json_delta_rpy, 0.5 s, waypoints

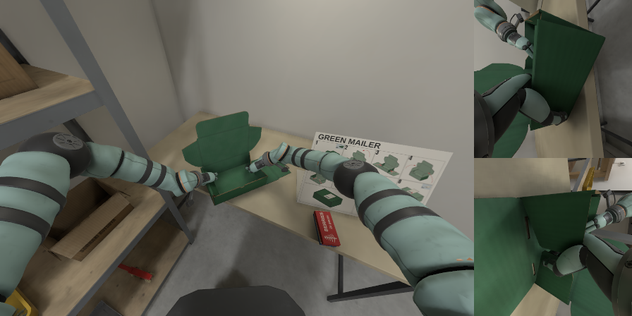R 649 -98 27, 66 23 -72, -47 87 -15, 0, tips 18 35 102, 18 45 105, 3 39 104. L 577 104 31, 53 20 -82, -38 92 -2, 34, tips 13 -16 104, 18 -64 105, 3 -61 105. Base. Head -3 39. Camera 135 -5 612, 70 -4 -71, -5 -100 0

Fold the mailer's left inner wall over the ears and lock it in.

{"right": {"position": {"x": 0.4, "y": -0.3, "z": -0.6}, "rotation": {"roll": 0.1, "pitch": -0.3, "yaw": -0.1}, "thumb": {"thumb_x": 0.4, "thumb_y": 30.9, "thumb_z": -20.0}, "index": {"index_x": -2.8, "index_y": -24.3, "index_z": -14.1}, "middle": {"middle_x": 1.2, "middle_y": -9.6, "middle_z": -6.8}}, "left": {"position": {"x": -1.9, "y": 2.1, "z": -2.0}, "rotation": {"roll": -1.5, "pitch": -0.3, "yaw": 0.1}, "grip": 0.15, "thumb": {"thumb_x": 1.1, "thumb_y": -12.8, "thumb_z": -2.1}, "index": {"index_x": -0.9, "index_y": 11.8, "index_z": -1.9}, "middle": {"middle_x": 0.0, "middle_y": 10.2, "middle_z": -0.7}}, "base": {"forward": -0.2, "left": -0.1, "turn_left": 0.0}}
